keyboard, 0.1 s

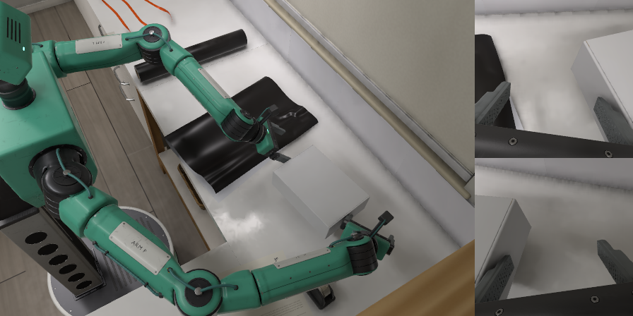R 353 1010 470, 41 67 62, 84 -1 -54, 107. L 141 1009 756, 72 68 14, 18 1 -98, 107. Camera 1134, -1 82 58, 100 1 0

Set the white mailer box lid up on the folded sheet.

R> z3 L> z3
